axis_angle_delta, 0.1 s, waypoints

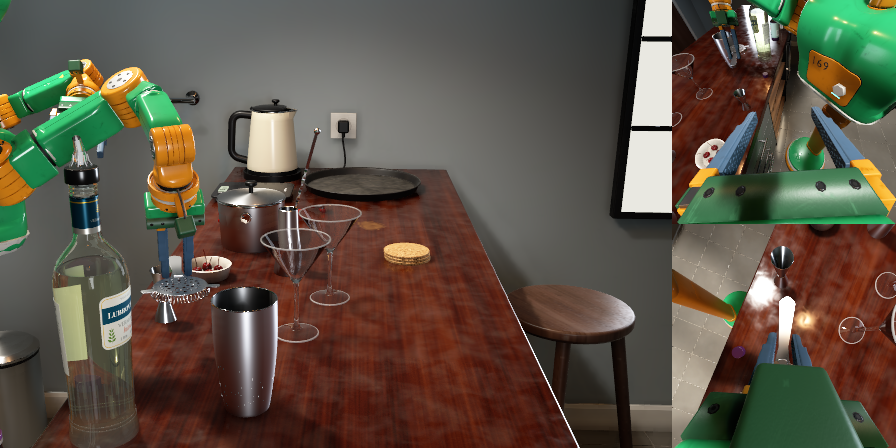R 239 -377 150, 20 37 -91, 89 -46 1, 22. L 287 43 263, -49 -70 -52, -84 54 6, 80. Camera -346 -1351 553, 66 70 -29, 73 -68 1

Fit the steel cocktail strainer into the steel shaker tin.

right position: 1.1 -3.0 2.6; rotation: -0.02 -0.02 -1.00 16.5; gripper: 0.0
left position: 0.0 0.1 0.0; rotation: 0.22 -0.97 0.03 0.1
